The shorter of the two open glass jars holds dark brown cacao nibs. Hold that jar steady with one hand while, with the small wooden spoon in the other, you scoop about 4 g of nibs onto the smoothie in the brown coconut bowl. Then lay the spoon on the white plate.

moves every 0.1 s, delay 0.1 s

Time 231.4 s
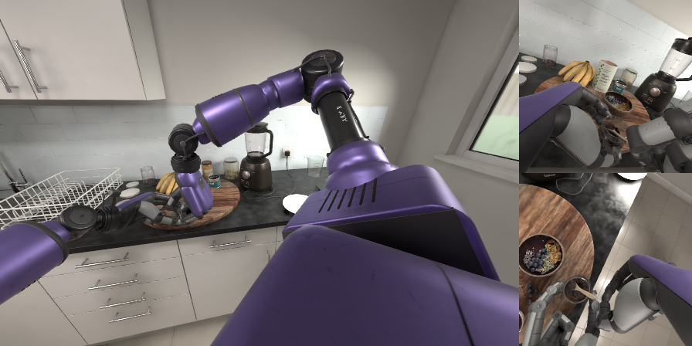C525 R419615391432573501573568503000t529571693i533594696m511579608r483575597l460573588e552490400 L411628410577556530537500407074t526470718i542368720m511371720r483425598l461426589e366584233

Rt500499500i499500500m500498507r500498506l502498505
Rt501507497i501492496m500498508r500498507l501497506
Rt502514494i502485493m500500504r500499503l500499503
Rt502513495i502487494m500501499r500501498l500501499
Rt501508497i501492496m500501495r500501496l500502496
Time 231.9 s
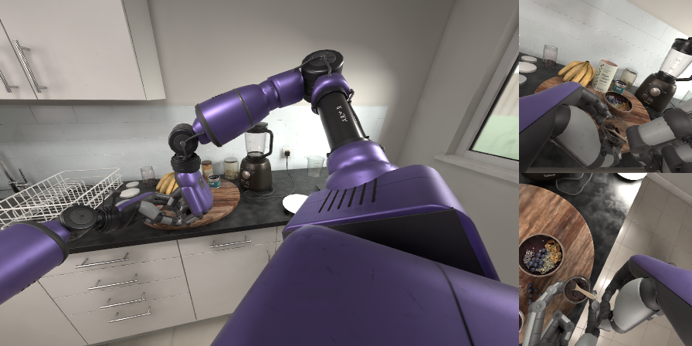C525 R419615391432573501573568503000t529572693i532592695m512577615r483573603l461571593e552490400 L411628410577556530537500407074t526470718i542368720m511371720r483425598l461426589e366584233

Rt501503499i501497499m500501495r500501496
Rt500498501i500502501m500501495r499501496l500502497
Rt500495502i500505502m500501496r499502496l500502497
Rt500496501m500500502r500500501l501499501
Rt500501500i500499500m500498507r500498506l502497505
